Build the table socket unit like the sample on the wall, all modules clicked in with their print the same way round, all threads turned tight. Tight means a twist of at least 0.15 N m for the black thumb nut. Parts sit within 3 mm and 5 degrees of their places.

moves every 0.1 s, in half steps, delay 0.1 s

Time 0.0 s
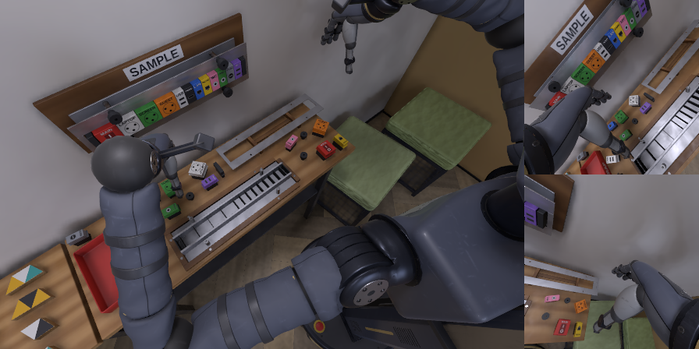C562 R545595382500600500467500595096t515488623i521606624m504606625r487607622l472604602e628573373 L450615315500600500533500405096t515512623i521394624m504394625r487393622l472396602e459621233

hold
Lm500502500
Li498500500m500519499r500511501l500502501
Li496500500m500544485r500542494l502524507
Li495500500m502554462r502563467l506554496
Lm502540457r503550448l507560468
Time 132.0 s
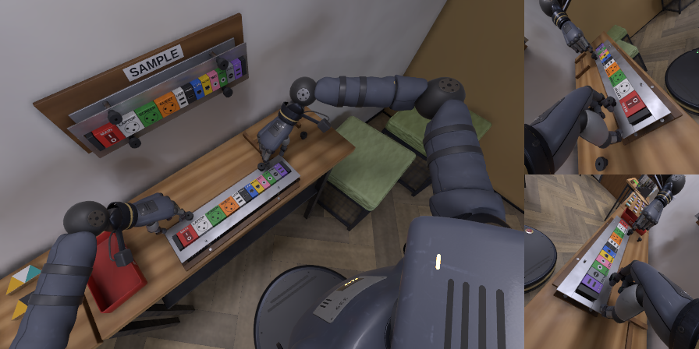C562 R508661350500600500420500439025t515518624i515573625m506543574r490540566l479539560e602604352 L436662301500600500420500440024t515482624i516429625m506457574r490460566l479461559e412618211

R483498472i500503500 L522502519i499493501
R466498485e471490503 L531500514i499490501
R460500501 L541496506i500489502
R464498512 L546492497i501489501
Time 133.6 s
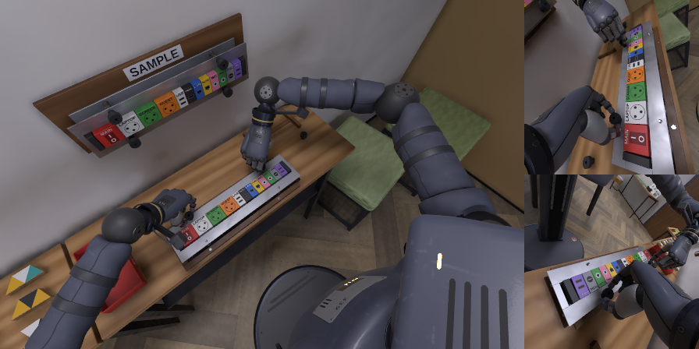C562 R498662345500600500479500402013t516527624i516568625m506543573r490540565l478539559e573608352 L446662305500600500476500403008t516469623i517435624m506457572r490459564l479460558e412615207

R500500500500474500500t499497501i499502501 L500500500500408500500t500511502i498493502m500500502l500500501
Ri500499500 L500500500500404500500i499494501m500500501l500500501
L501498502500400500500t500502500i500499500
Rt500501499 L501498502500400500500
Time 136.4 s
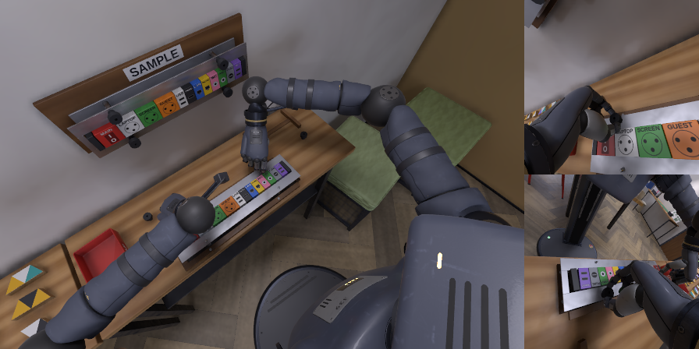C562 R498662346500600500489500401006t512533624i519564625m506544569r490540561l479540555e571608352 L446662305500600500581500441006t516468624i515436625m507456565r490459558l479460552e413617229

R502500499500574500500e569490512 L502500499500576500500
R500500500500598500500t508528488m500500497r500501497l500501498 L502500499499600498500
R500498500501602502500 L502500499501604497500i506532486m500499499r500499499l500499499e493486410
R500498500501596502500m500500497l500501498e577466498 L502500499502596499500
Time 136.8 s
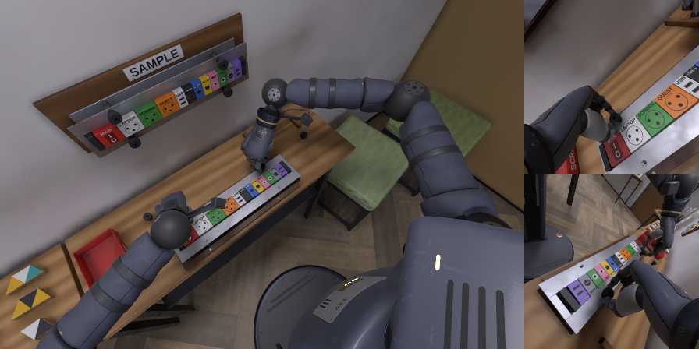C562 R498662345500600500433501426006t514532624i517564625m506544565r490541557l478541553e588606353 L446662305500600499530499405007t515467624i515436626m507455563r490459557l478459552e411616212

R500500500500590500500e557448493 L502498499502588499500
R498500501500580500500t506529487m500501498r500501499l500501499e539436489 L502500499499580498500r499499499
R501500502501574502500 L502500499499574498500
R499500503501568502500 L504500500500574500500
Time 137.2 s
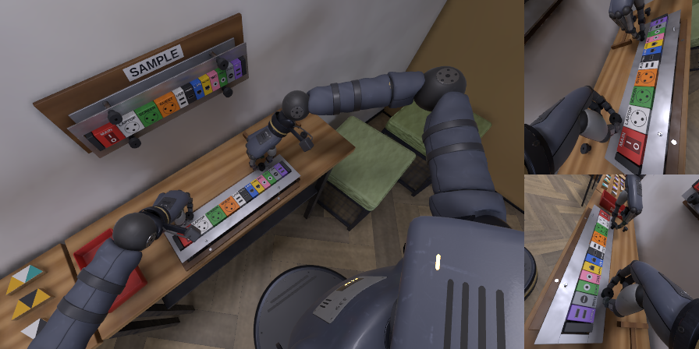C562 R498662345501600501403501477007t515532624i517564625m506545563r490542556l478542551e597593351 L446662305500600500471500404007t515467624i515436626m507455562r490458556l478458551e411614207

R501498502500560500500t506529487i503472488r499501499 L504500499500582500500
R501498502500550500500e491456487 L504500499499590498500e500524545
R499500503500534500500 L504500499497598499500
L504500499498608501500
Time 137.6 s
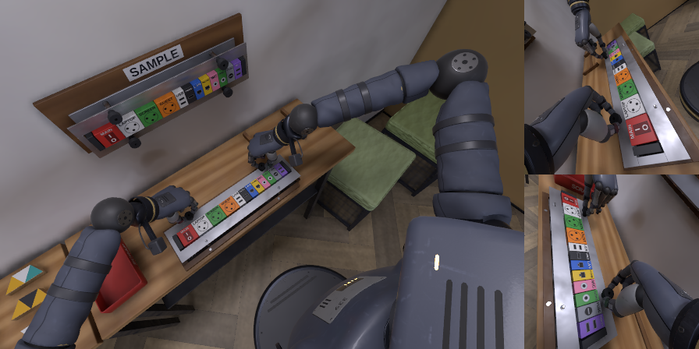C562 R498662345500600500401500511007t515532624i515564625m506545562r490543556l478542551e596584349 L446662305500600501420500440007t514468624i515436626m507455562r489457556l478458551e412618216

R500498504500504500500 L504500499498598501500
R500498504500502500500 L504498499497576499500
L503498497498546501500
L503498497498520501500
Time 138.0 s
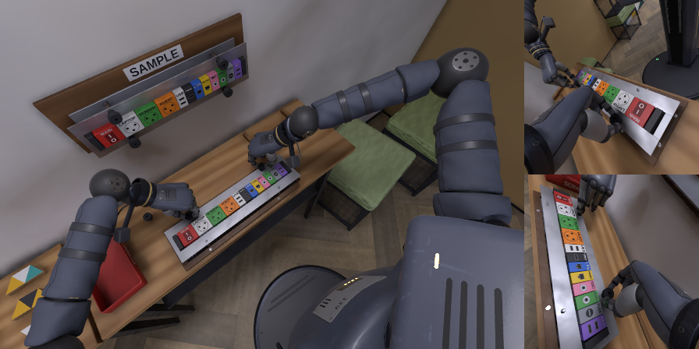C562 R498662345500600500401500513007t515532624i515564625m506545562r490543556l478542551e596584348 L446662306501600501400501490008t515469624i515437625m507455562r489457556l478458551e414620229

hold
hold
L503498497498518501500
L503500497498534501500e507496529
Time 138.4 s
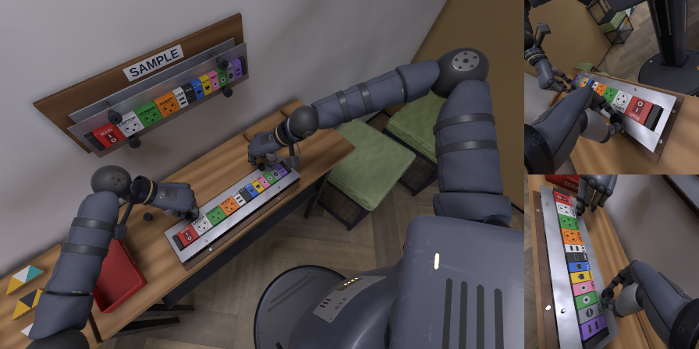C562 R498662345500600500401500513007t515532624i515564625m506545562r490543556l478542551e596584348 L446662306501600501400501496008t515469624i515437625m507455562r489457556l478458551e414620231

L503500497499540503500
L503498497497538503500
L502498495496526501500i506529487
hold
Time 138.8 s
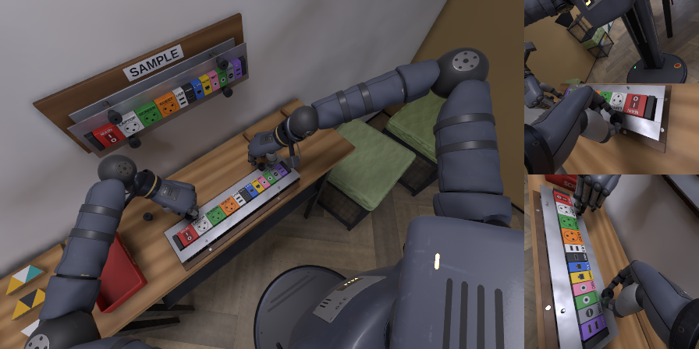C562 R498662345500600500401500513007t515532624i515564625m506545562r490543556l478542551e596584348 L446662306500600501402500521008t516469624i515438625m507455562r489457556l478458551e416620237

hold
R500498500500500500500 L501498497500500500500
hold
R500500500 L501498497
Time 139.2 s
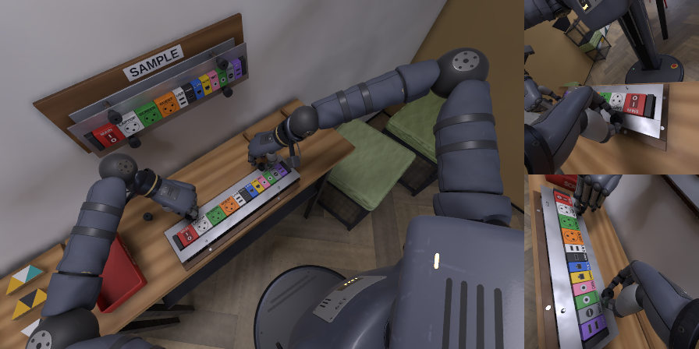C562 R498662345500600500401500513007t515532624i515564625m506545562r490543556l478542551e596584349 L446662306501600501402501521008t516469624i515437625m507455562r489457556l478458551e416620237

hold
R500500500500500500500 L500500500500500500500
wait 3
Rt506528488i505474490 L501498497i505528488
R501498502500496500500t503514495i502487496 L501498497498496501500t501485496i502514496
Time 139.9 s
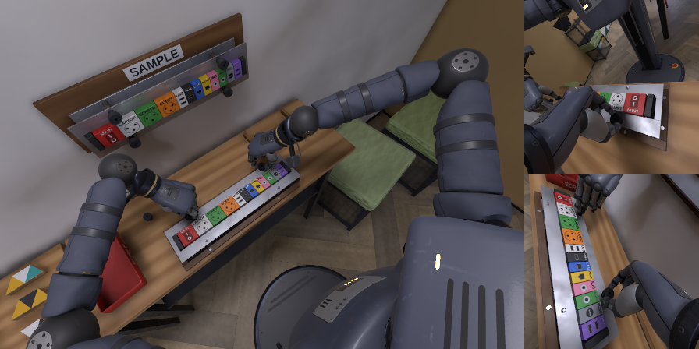C562 R498662345500600500401500512007t515532624i515564625m506545562r490543556l478542551e596584349 L446662306501600502402501521008t516469624i515437625m507455562r489457556l478458551e416620237

R499498503500490500500t500499500i500501500 L502498495496490501500t501500500i500499500
R499498503500486500500t500498500i500501500 L502500495496488501500t500502500i499499500
R501498502500482500500t499498500i500503500 L500500496498484501500t501502500i500497500
R501500502500470500500t499497500i500503500 L501500497500470500500t501502500i500496500
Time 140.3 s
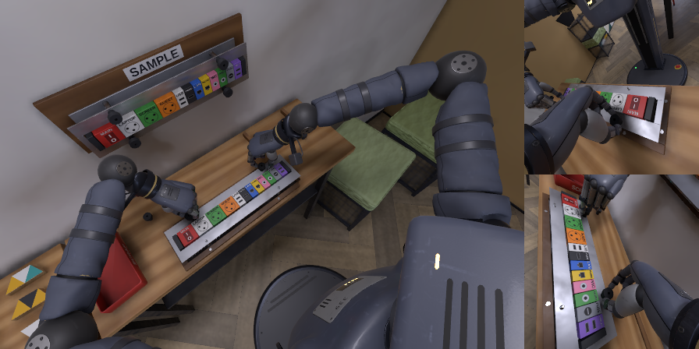C562 R498661345500600500400500502011t516529624i515566625m506545562r490543556l478542551e597587349 L446662305500600500401500513013t515473625i515435626m507455562r489457556l478458551e415620235

R500500500500454500500t499492500i500506500m500499503r500499502l500499502 L499500498500452500500t501506500i500493500m500501503r500501502l500501502
R499500498500434500500t500493500i500504500m500499506r500499504e496584519 L500500500501434502500t501506500m500501506r500501504l500501503
R500500500500420500500t500496500r501497505l501498505e483596517 L500500500501420502500m500500507r501503505l501503504e486488426
R501502502500408500500m500500506r500499506l500499504 L500500500500410500500t500501500m500500506r500501506l501501505
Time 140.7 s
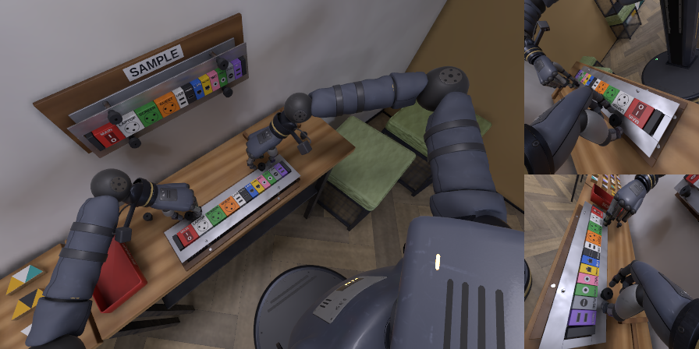C562 R498662345501600500409501459020t515522624i515571625m506544568r490541560l478540554e596602353 L446662305499600500405499468021t516479625i515429626m507456568r490459560l478460554e413620224

R500500500501400502500m500500506r500500504l500500503 L499498498502402499500t499499500m499500505
R499500498501400502500m500500502r500501503l500500502 L499498498502402499500m499500502r500499503l500500503
R499500498500406500500m500500502r500500502e412514495 L499498498502406499500m500500502r500500502
R500500500500414500500m500500502r500500502l501500501 L502500499499410498500r500500502l500500502
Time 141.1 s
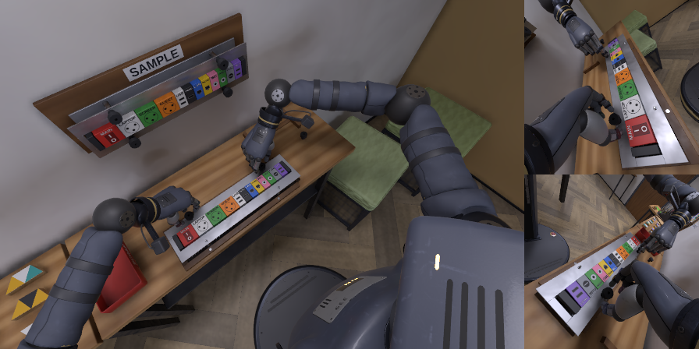C562 R498662345500600500457500410020t515522624i515571625m506544572r490541564l478540558e581610353 L446662305499600500448499414021t515478625i515428626m506456572r490459564l478461558e411617209

R501500502502432499500l501500501 L503500501499412498500m500500502l501500501
R502500499502450499500r500500501 L501500502500412500500
R502500499502470499500 L500498500500410500500
Rl500499501 L500498500500406500500m500500501
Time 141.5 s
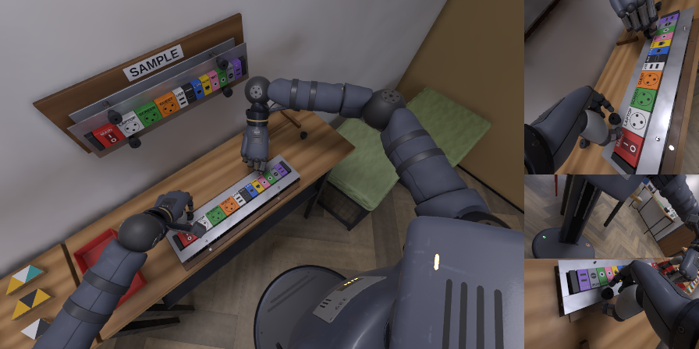C562 R498661345499600500494500400020t515522624i515571625m506543574r490541566l479540559e571611351 L446662305500600499510499400021t515478625i515428626m506456574r490459566l479461559e411616209

L501500502501402502500
L501500502501398502500
L499500503500408500500
L498500501500428500500
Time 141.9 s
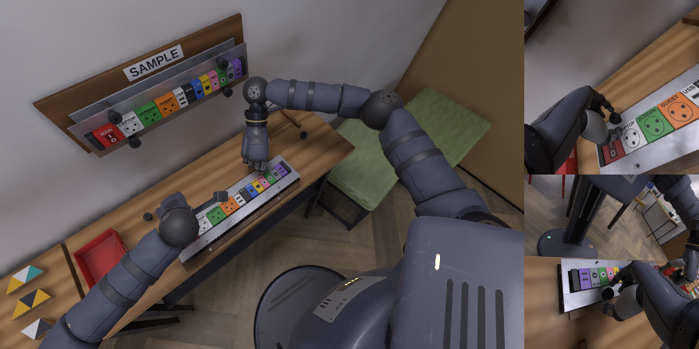C562 R498662345500600500495500400020t515522624i515571625m506543574r490540566l478539559e570611351 L446662305500600501571500430021t515478625i515428626m506456574r490459566l479461559e412618224

L500500500498454501500
hold
hold
hold
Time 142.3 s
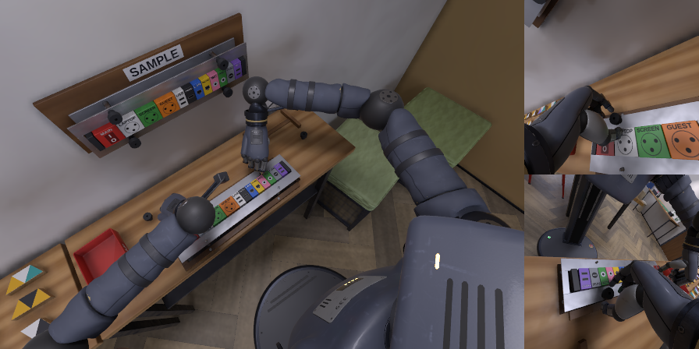C562 R498662345500600500495500400020t515522624i515571625m506543574r490540566l478539559e570611351 L446662305500600500584500446021t515478625i515428626m506456574r490459566l479461559e414619231

R498500501500498500500t500504500i500496500 L500500500500498500500t500494500i500506500
R499500503 L499500503
Rt500504500i500496500 Lt500494500i500507500e501492504
Rt500503500i500495500 L500500500t500495500i500507500
Rt500503500 Lt500495500i500502500
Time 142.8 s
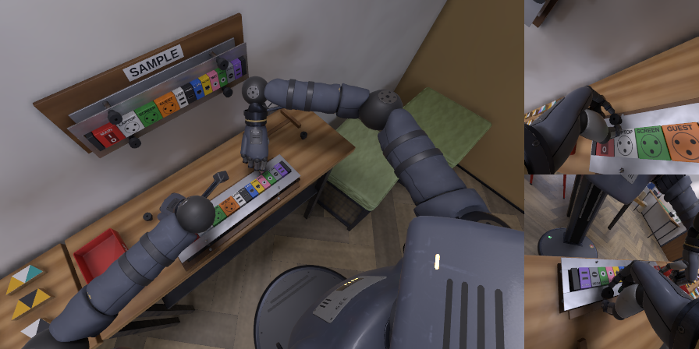C562 R497662346500600500496500400014t515526624i515568625m506543574r490540566l478539559e570611351 L446662306500600500585500447012t515472625i515434626m506456574r490459566l479461559e414618231

Rt500503500i499500500 L501500497500502500500t500493498i501508498m500500499
Rt500504500 Lt501482494i503520493m500500497r500500498l500500498
L500500500t503473489i506531487r500500497
R500500500500502500500t500503500 Lt503471488i506532486m500500497l501500497
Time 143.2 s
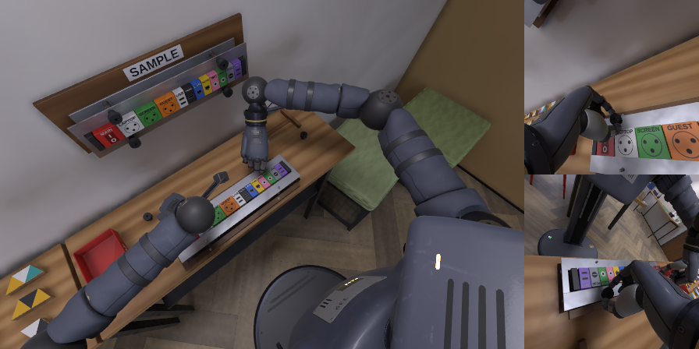C562 R497662346500600500496500400010t515530624i515568626m506544574r490540566l478539559e570611351 L446662305500600500584500446009t516469624i515436626m506456573r490459565l479461558e414618231

Rt500503500 Lt502470487i506532485m500500497r500500497
Rt500501500 Lm500500497r500500497l501499498
Rt501509497i502487497m500500499r500500499l500500499 Lm500500497l500500498
Rt502521492i504476492m500500497r500500497l501500497 Lm500500497r500500497l500500498
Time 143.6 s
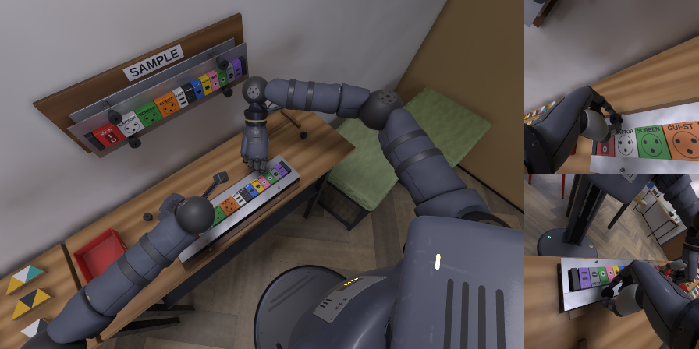C562 R497662346500600500495500400009t515532624i515568626m506544574r490540566l478539559e570611351 L446662305500600500584500446008t517469624i516436626m506456569r490460561l479460555e414618231

Rt503529487i506469487
Rm500500497r500500497l501501497 Lm500500497r500499497l500499498
Rm500500497r500500497l501501498
Rm500500497l500500498 Lm500500497r500499498l500499498
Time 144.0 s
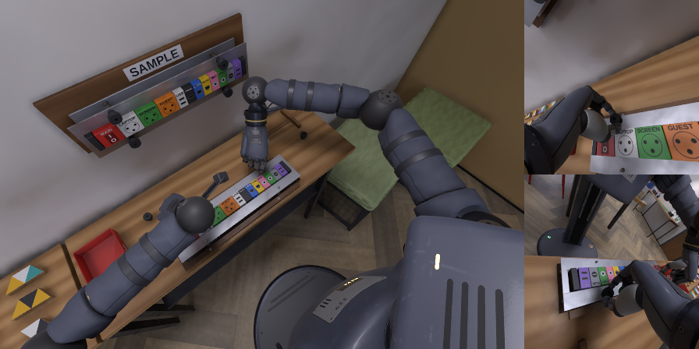C562 R497662346500600500495500400006t516533624i515565625m507544570r490540562l479540555e570611351 L446662305500600500584500446008t517469624i516436626m507456565r490459558l479460553e414618231

Rm500500497r500500497l500500498
R502498499500510500500 L503500501500512500500
R502498499500534500500m500500497r500501497l500501498e531492507 L503500501500534500500t501470487m500499499r499499499l500499499
R502498499500562500500 L502500499500562500500
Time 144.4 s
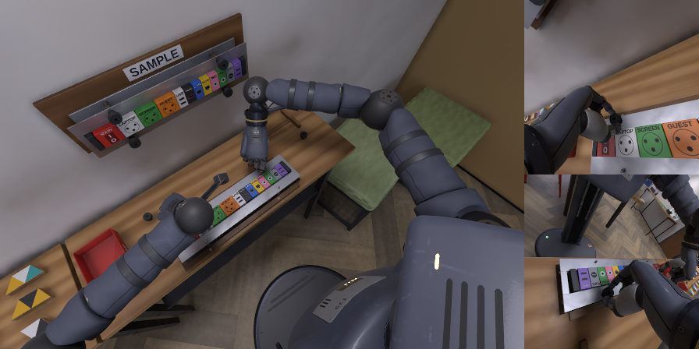C562 R497662346500600500485500401006t514533624i515565625m507544567r490540559l479540553e573611352 L446662306500600500578500438008t516469624i516436626m507455563r490458556l478459551e413618228

R501498502500590500500m500500497r500501498l500501498e586490512 L502500499500590500500
R499498503501598502500 L502500499500600500500
R499498503501586502500t509529488m500501498r499501499l500501499 L502498499500586500500
R497498503501560502500e551482500 L501498502501560497500t500471488i506533485r500499500
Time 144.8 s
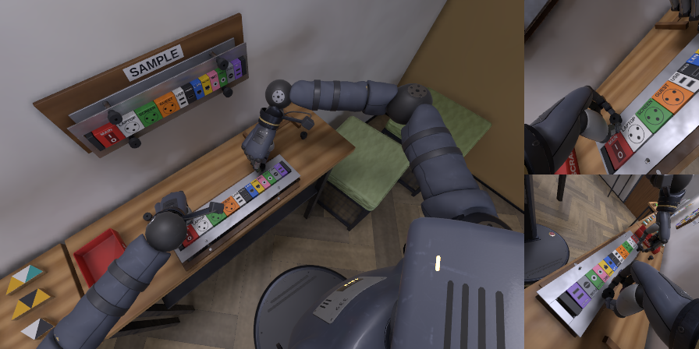C562 R498662345501600500429501429006t508533623i515564625m507544563r490542557l478541551e590609354 L446662305499600500525500403007t517468624i516436626m507455563r489458556l478458551e411617212

R498498505501530502500t513529488i505472488r500501499 L498498501501530497500
R498498505501510502500
Rt515530487r500501499
hold
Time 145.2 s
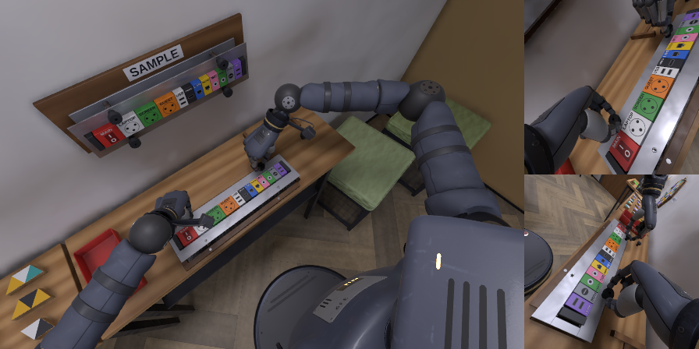C562 R497662346500600500421500439006t509533623i519564625m507545563r490542556l478542551e593607353 L446662306500600500513500401007t518468624i515437625m507455563r490457556l478458551e411617209

R501500502500486500500 L499500498500506500500
R501500502502450499500t514529487 L499500498498522501500t497472488
R500500500500432500500e442514499 L499500498498534501500
R500500500500454500500 L499500498500540500500
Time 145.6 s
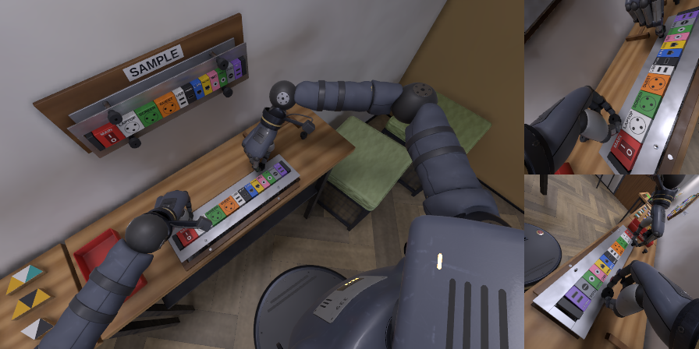C562 R497662346500600500442500419006t515533624i518564625m507545563r490543556l478542551e586609354 L446662306500600500499500400008t518468624i515437625m507455563r490457556l478458551e412617208

R502498499500484500500 L502498499500536500500
R504498499 L502498499500520500500
hold
Lt494472488
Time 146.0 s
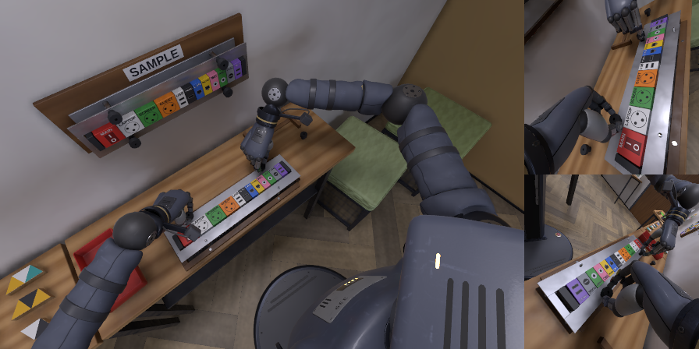C562 R497662346500600500448500415007t517533624i518565625m507545563r490543556l478542551e584609353 L446662306500600500484500401007t520468624i515437625m507455563r490457556l478458551e412617207

hold
hold
Rt508529487
L504498499t493472488i506533485
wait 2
Rt507526489i502475490 Lt494476491i505529488
R504498499t503511497i500489497 L502496499t496490497i502513496
R504496499t500499500i499500500 Lt500501500i500499500
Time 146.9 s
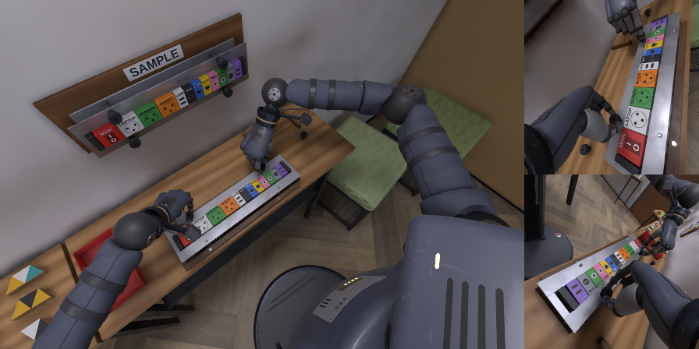C562 R497662346500600500448500415007t518533624i520565626m507545563r490543556l478542551e584609353 L446662306500600500484500401008t519469624i516437626m507455563r490457556l478458551e412617207

R504494499t500498500i499502500 L502494499t500501500i499498500
R505484502t500497500i500502500 L499484498t500502500i500497500
R509476507500500500500t500496500i500503500 L491476499500498500500t500503500i500497500
R526476522500496500500t499488500i498510500m500499504r500499504l500499503 L471476503500486500500t498510500i500491500m500501504r500502503l500501503
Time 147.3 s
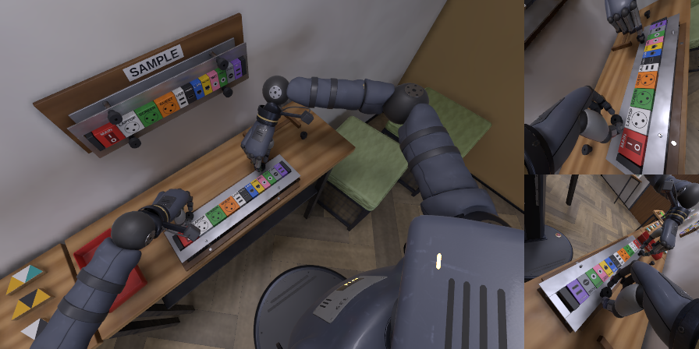C562 R498659347500600500448500415012t517529624i519568626m507545563r490543556l478542551e585608353 L445659305500600500484500401012t520471624i515433626m507455563r490457556l478458551e412616207

R544482541500494500500t499489500i498508499m500498507 L448482505500474500500t497511500i500491500m500501506r501503504
R562492562500492500500t499492500i498504499m500498507r500498507l501498506e539498500 L424492508500464500500t496508500m500500506r500502506l501502506
R576500574499492498500t499497500i498500500m500500506l500499503e540500499 L407500510500456500500m500500506l501501503
R585502583499490498500m499501504r500500503l500500503e538502498 L401506510500452500500m500501505l500499503
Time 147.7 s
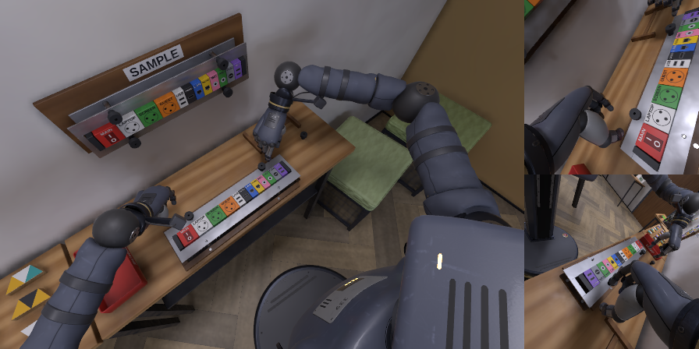C562 R511656358500600500452500412025t516519624i516576625m507543571r490541563l478540556e592608354 L431656307500600500509500400027t516482624i515424626m507456570r490460562l478460556e412615205

R589504586500490500500i499500500m499501503r500500502l500500502e532502499 L403508510500454500500m500501504r500500502l500500502e500498500
R585504583500490500500r500500502e523504500 L421516507499464503500r500500502
R578504575502490499500m500500501e511502502 L445524506501474502500r500500502
R564516561501492497500t499500500r500500502l501500501e503508501 L473532502500486500500r500500502l501500501
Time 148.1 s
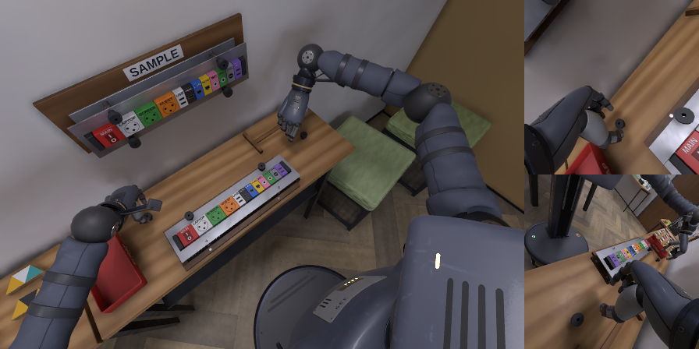C562 R528657376499600500459500409026t516518624i515576625m506544574r490541565l478540558e598609353 L414660309500600500535500406027t515482624i515424626m507457574r490460564l478460558e412614206

R548526546501494497500e498512501 L489528500500494500500
R525530525e496514501 L498516501
R510526509500498500500l500499501e496510501 Ll500501501
R503516501
